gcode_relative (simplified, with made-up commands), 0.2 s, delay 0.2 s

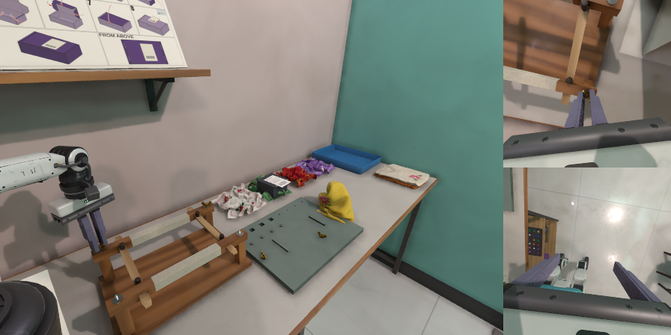R 416 -145 415, 0 0 -100, 0 -100 0, 128. L 145 735 152, 0 0 -100, -93 -36 0, 13. Base. Head 49 24. Camera 131 69 617, 60 69 -41, 75 -66 0

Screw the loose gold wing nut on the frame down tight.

T2 G91 G1 X0.1 Y-0.2 Z-0.3 A0.0 B-0.1 C-20.3 S0.0
